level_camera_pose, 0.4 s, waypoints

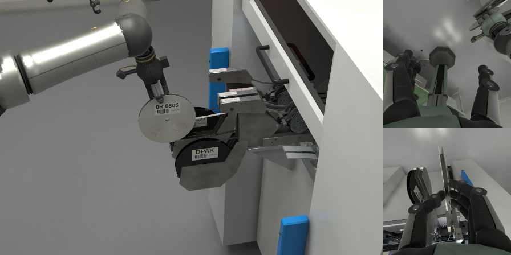R -96 1085 1577, 23 97 13, -20 -8 98, 4, tips 0 -11 144, 23 10 146, 0 10 146, -23 11 146. L -317 783 1599, 0 100 0, 83 0 -56, 126, tips 0 76 145, 23 -74 147, 0 -74 147, -23 -74 147. Camera 2053, 0 61 80, 100 0 0
R476771644523597513480492598004t500500500i500500500m500500500r500500500 L421696650500600500583500444126t500500500i500500500m500500500r500500500

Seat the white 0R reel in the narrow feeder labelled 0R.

R490781646523597513480492598000t500521488i500488495m500488494r500489495
